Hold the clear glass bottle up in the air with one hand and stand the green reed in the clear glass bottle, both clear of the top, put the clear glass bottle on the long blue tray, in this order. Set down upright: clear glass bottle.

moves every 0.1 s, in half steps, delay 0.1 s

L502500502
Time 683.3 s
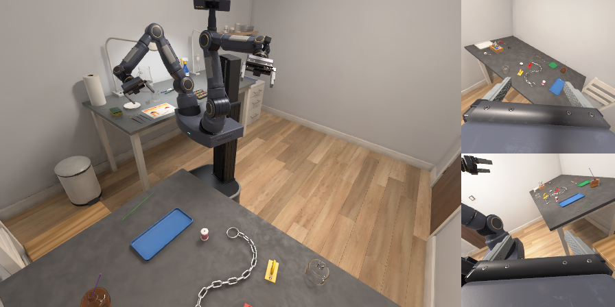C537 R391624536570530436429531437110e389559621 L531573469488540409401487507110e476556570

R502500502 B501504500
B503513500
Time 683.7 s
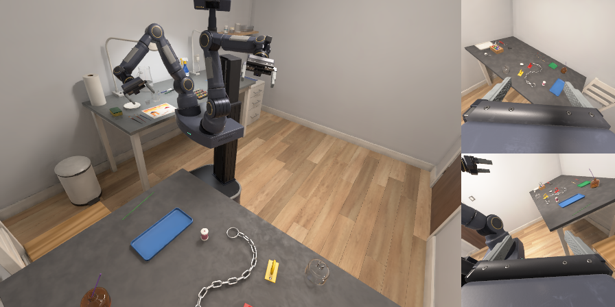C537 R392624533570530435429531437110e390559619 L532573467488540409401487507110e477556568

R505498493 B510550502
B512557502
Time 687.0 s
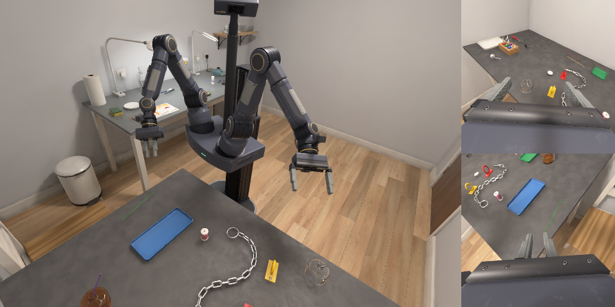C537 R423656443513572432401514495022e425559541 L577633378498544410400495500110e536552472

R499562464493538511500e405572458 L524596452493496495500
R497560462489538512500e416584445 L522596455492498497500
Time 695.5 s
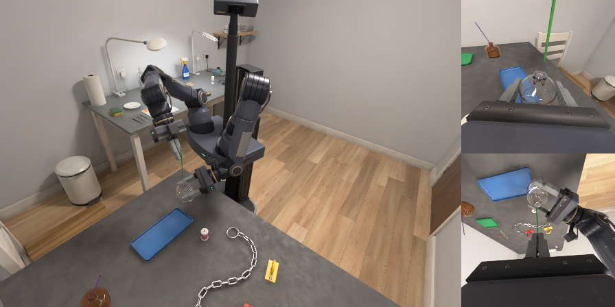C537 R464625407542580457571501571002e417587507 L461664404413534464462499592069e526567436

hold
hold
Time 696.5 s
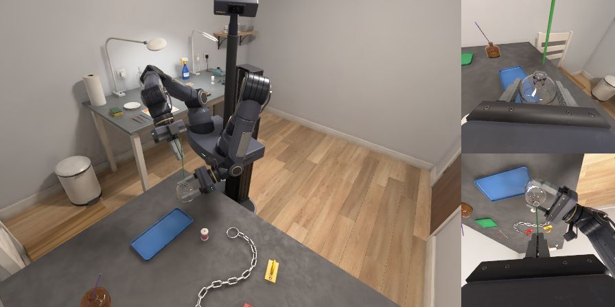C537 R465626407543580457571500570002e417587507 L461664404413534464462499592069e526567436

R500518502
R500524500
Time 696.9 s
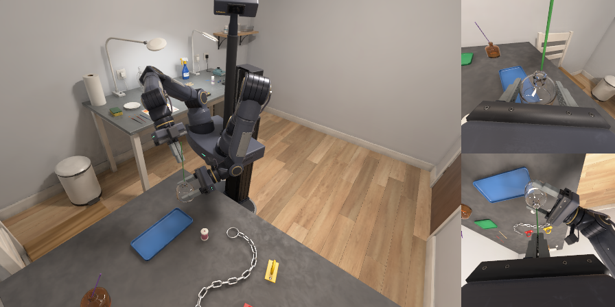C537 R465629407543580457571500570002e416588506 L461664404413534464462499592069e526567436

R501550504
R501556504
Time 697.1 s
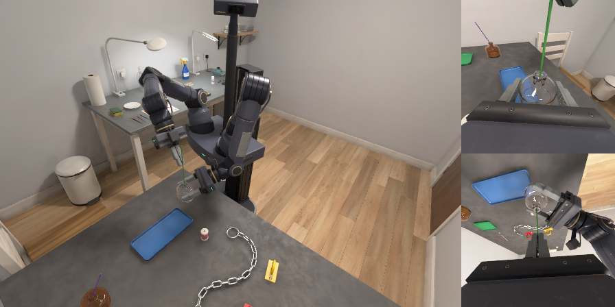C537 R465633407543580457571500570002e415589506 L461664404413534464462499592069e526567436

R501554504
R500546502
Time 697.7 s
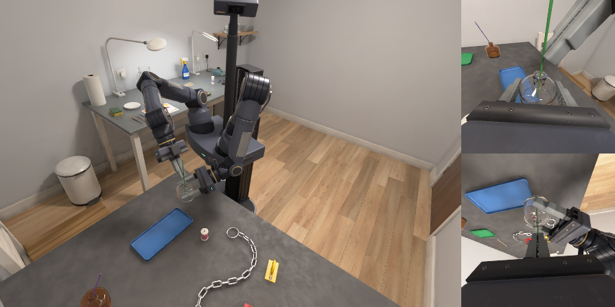C537 R465647407543580457571500570002e412594505 L461664404413534464462499592069e526567436

hold
R500498502500502500520
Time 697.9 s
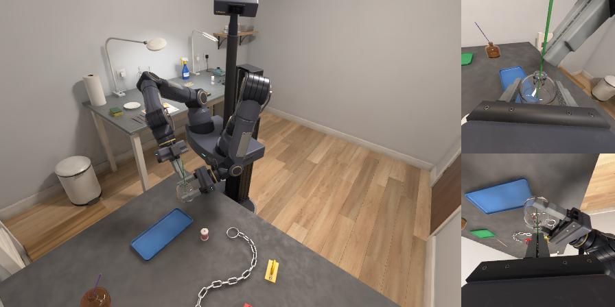C537 R465647407543580457571500570002e412594505 L461664404413534464462499592069e526567436

hold
R501498504500500500500
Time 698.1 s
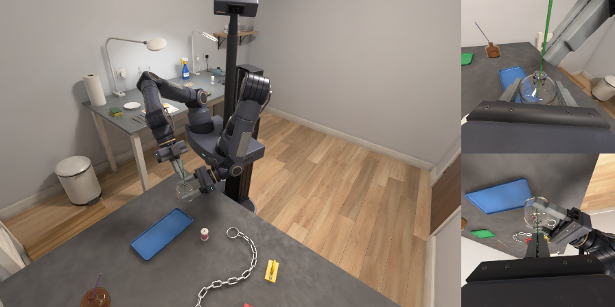C537 R465647407542580457572500570002e412594505 L461664404413534464462499592069e526567436

hold
hold
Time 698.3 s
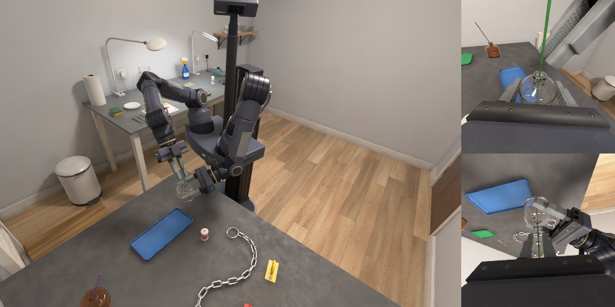C537 R465647407542580457572500570022e412594505 L461664404413534464462499592069e526567436

R500498502
R497496505
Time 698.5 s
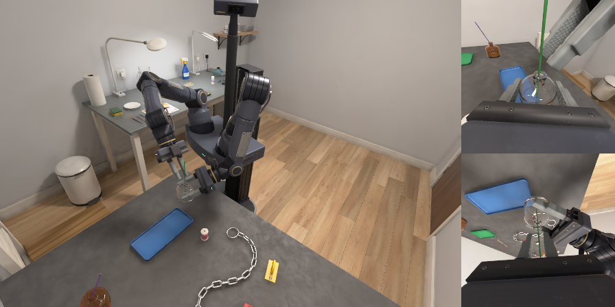C537 R465647407542580457571499570022e412594505 L461664404413534464462499592069e526567436

R491496511
R481492521500500500508
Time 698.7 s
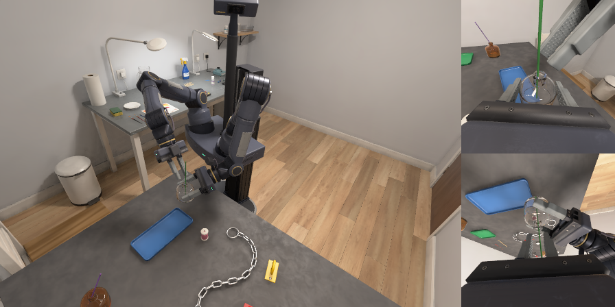C537 R464647407542580457571499570022e412594505 L461664404413534464462499592069e526567436

R466488531
R451480539500500500522
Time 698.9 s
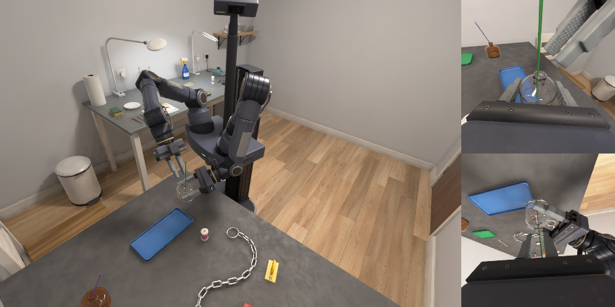C537 R462646409542580457572499570022e410593507 L461664404413534464462499592069e526567436

R440468545
R436458547500500500528
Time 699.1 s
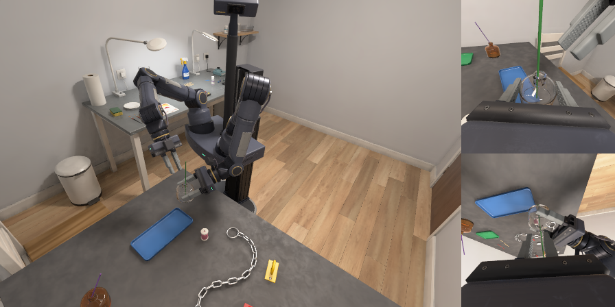C537 R456644413542580457572500570026e407592511 L461664404413534464462499592069e526567436

R434454549
R445460542
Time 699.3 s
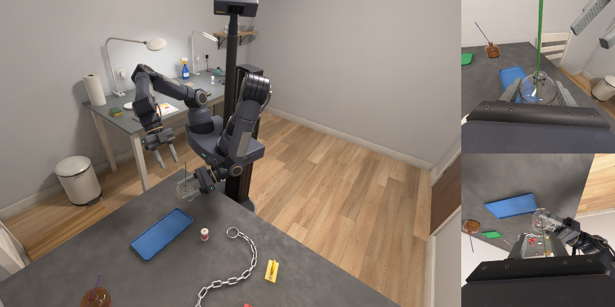C537 R449640418542580457572500570050e403589517 L461664404413534464462499592069e526567436

R460470532
R478482519
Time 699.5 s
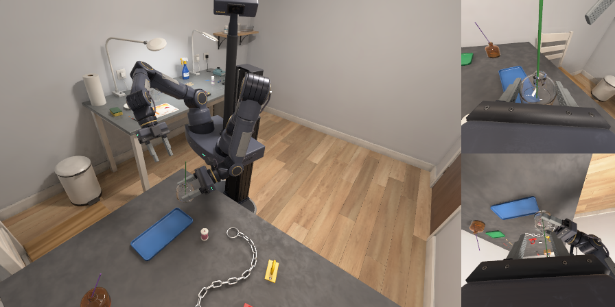C537 R444636421542580457572500570050e400588522 L461664404413534464462499592069e526567436

hold
hold
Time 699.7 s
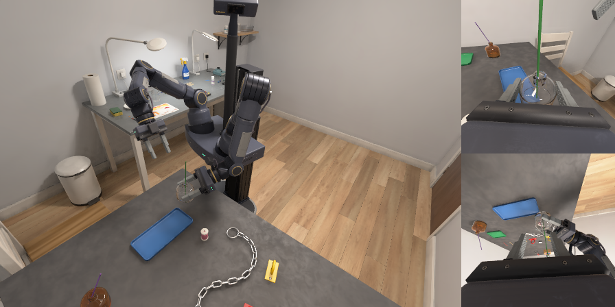C537 R442635423542580457572499570050e399587524 L461664404413534464462499592069e526567435

hold
L493498491498498500500
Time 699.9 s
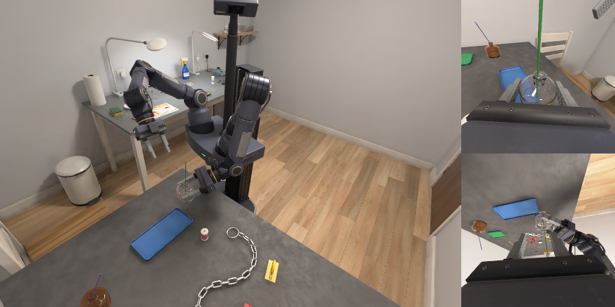C537 R442635423542580457572499570050e399587524 L461664404413534464462499592069e526567435

L485498476498494500500
L471498451500488498500
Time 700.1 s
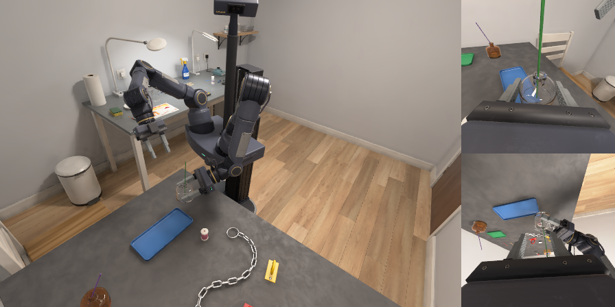C537 R442635423542580457572499570050e399587524 L460664402413534463461500592069e526568435

L460500433500484498500
L455508425500482500500
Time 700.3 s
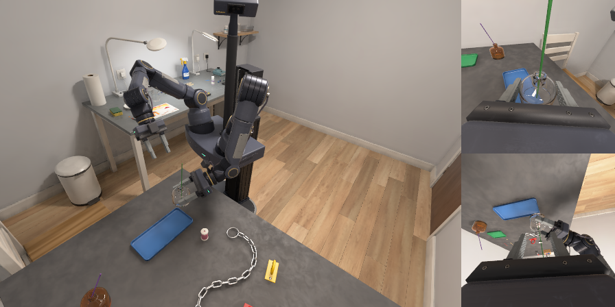C537 R442635423542580457572499570050e399587524 L457664396415535459457500590069e524568434

L458520431498482500500
L466534442498484500500
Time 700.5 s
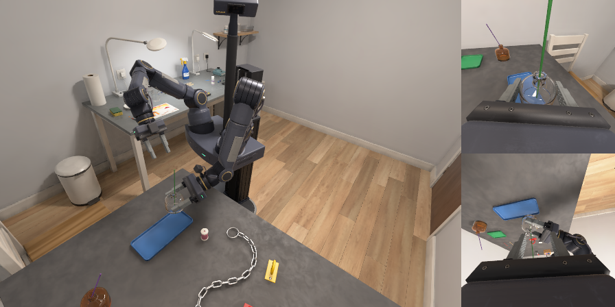C537 R442635423542580457572499570050e399587524 L452666388418535454451500587069e521570432

L471546453498488500500
L478554461500490500500
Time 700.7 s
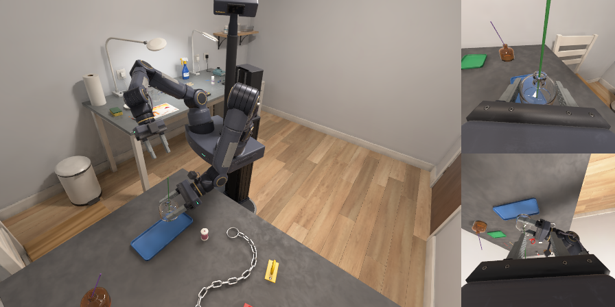C537 R442635423542580457572499570050e399587524 L449670382421534450447500585069e516574428

L481554466500490500500
L487550478
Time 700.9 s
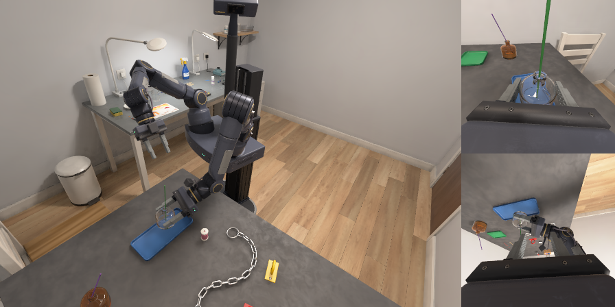C537 R442635423542580457572499570050e399587524 L447676378422534447444500583069e512579423

L492544489
L500532498
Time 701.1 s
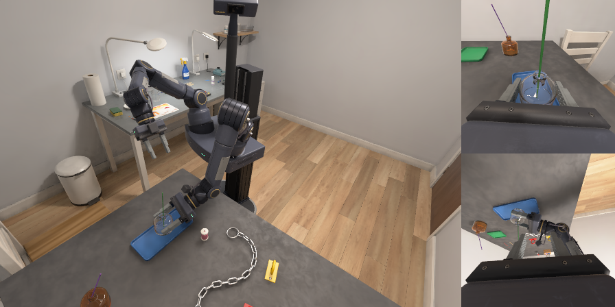C537 R442635423542580457572499570050e399587524 L445681376423534446443500582069e509584420

L500522502
L500512502500498500500
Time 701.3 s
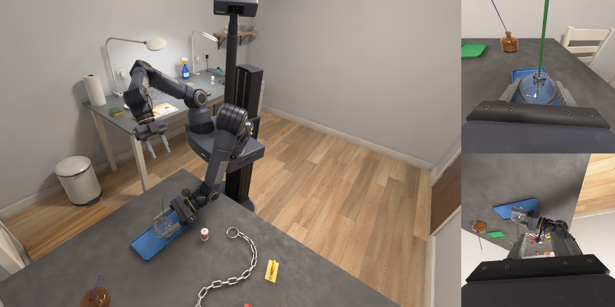C537 R442635423542580457572499570050e399587524 L445684376423534446442500582069e507588417

L500506502
hold
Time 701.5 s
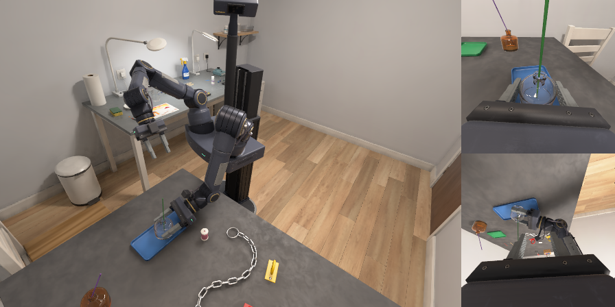C537 R442635423542580457572499570050e399587524 L445686376424534445442500581069e507589417

hold
L500500502500500500523
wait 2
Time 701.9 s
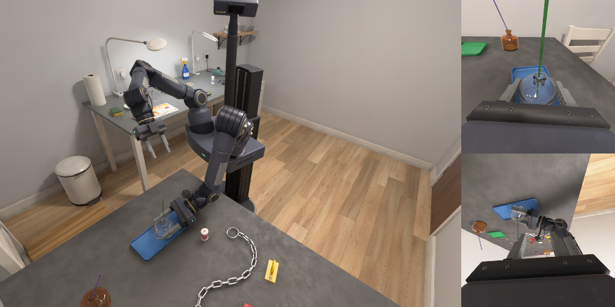C537 R442635423542580457572499570050e399587524 L445686376424534445442500581069e507589417

hold
hold
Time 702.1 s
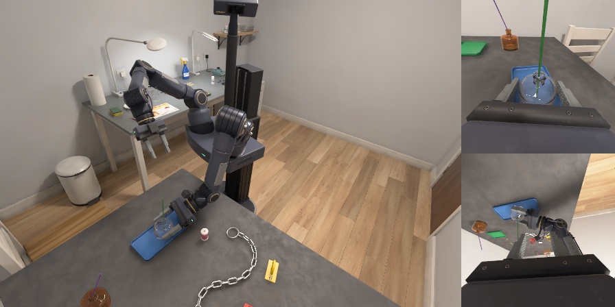C537 R442635423542580457572499570050e399587524 L445686376424535445442500581085e507590416

L501498504
L505496505
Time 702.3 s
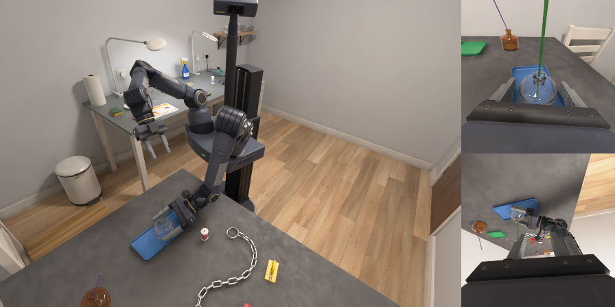C537 R442635423542580457572499570050e399587524 L445686375424534445442500581092e507590416

L512492511
L523484517
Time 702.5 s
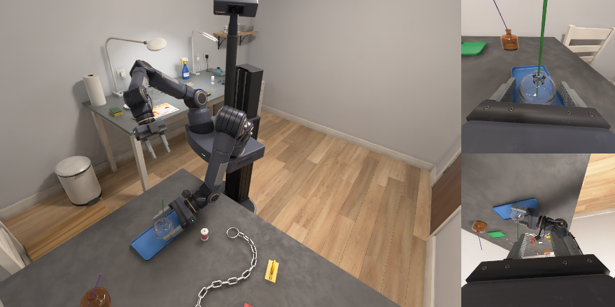C537 R442635423542580457572499570050e399587524 L445686376424534445442500581092e507590416

L534476528
L545468534
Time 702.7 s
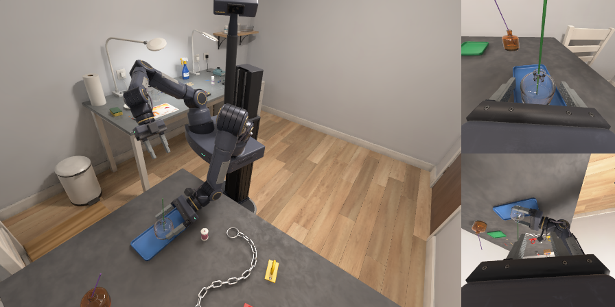C537 R442635423542580457572499570050e399587524 L448684378424535445442500581092e508588417

L556458541
L561448544
